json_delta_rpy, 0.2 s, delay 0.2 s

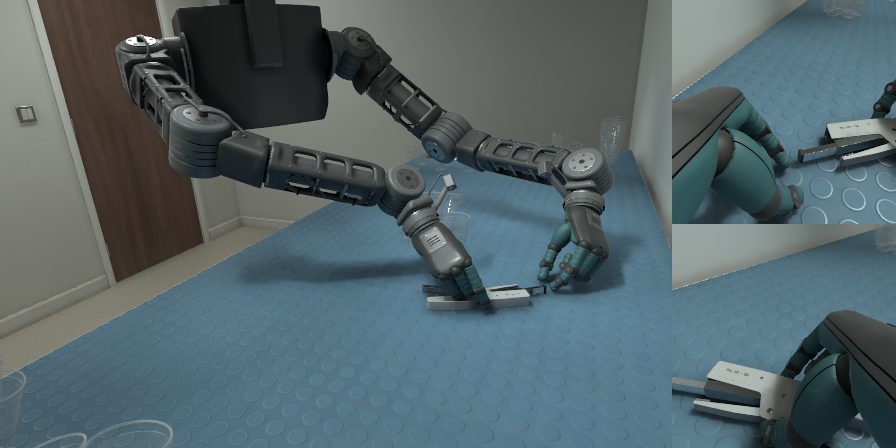R 597 161 16, 22 45 -87, 90 -43 0, 24, tips 16 20 124, 16 74 126, 7 45 63, -10 43 56. L 623 296 17, -20 -54 -82, -94 34 0, 9, tips 15 -29 124, 15 -65 125, 7 -43 72, -10 -40 66. Base. Camera 1071 -292 365, -87 38 -31, 42 90 -9

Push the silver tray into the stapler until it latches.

{"right": {"grip": 0.09}, "left": {"position": {"x": -4.1, "y": -13.9, "z": 0.0}, "middle": {"middle_x": 0.1, "middle_y": -0.8, "middle_z": 1.3}}}
